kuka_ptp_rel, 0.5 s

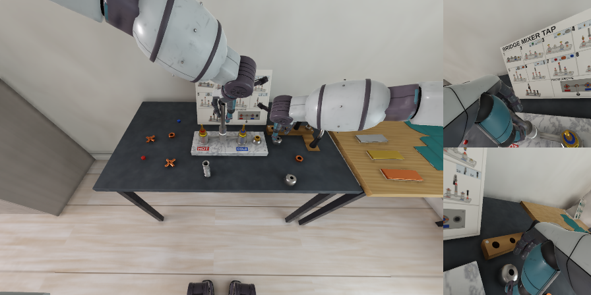R joints 119 47 -118 106 49 -82 121, 740 -293 852, 1 -1 -100, 63 -77 2, 60, tips 21 18 153, 34 98 154, 9 99 155. L joints 142 15 -128 107 74 -73 128, 720 -2 983, 1 -2 -100, -82 -57 1, 30, tips 21 -33 153, 33 -84 155, 9 -83 154. Torso joints 457. Base. Head 1 52. Camera 203 1 1408, 62 1 -78, 2 -100 0

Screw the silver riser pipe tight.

R: PTP_REL {A1 -0.07, A2 0.07, A3 -0.05, A4 0.03, A5 -0.06, A6 0.08, A7 0.04}
R: GRIP(59.8)
L: PTP_REL {A1 -6.43, A2 -1.33, A3 7.06, A4 -7.24, A5 7.45, A6 -15.43, A7 13.79}
L: GRIP(15.6)
L: SET_thumb({thumb_x 0.3, thumb_y -7.5, thumb_z -1.3})
L: SET_index({index_x 0.1, index_y 4.6, index_z -0.2})
L: SET_middle({middle_x 0.1, middle_y 3.4, middle_z -0.8})
